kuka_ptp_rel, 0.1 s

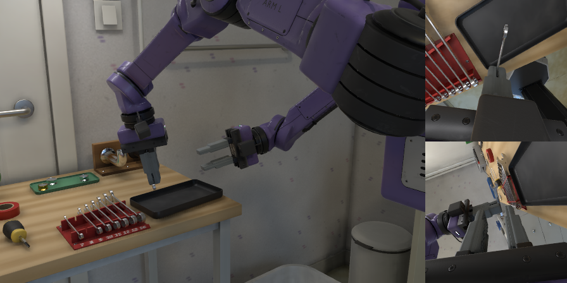R joints 96 5 36 63 -120 48 -56, 632 91 107, 26 94 -22, -19 -17 -97, 28. L joints 115 -6 -14 60 50 -74 -28, 628 227 91, -4 -19 -98, -53 -83 18, 2. Torso joints 739. Camera -160 621 391, 79 -56 -25, -57 -82 -1

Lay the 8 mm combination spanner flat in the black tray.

L: PTP_REL {A1 -0.94, A2 -0.22, A3 1.56, A4 -2.52, A5 -0.02, A6 -2.89, A7 0.61}
L: GRIP(0.4)
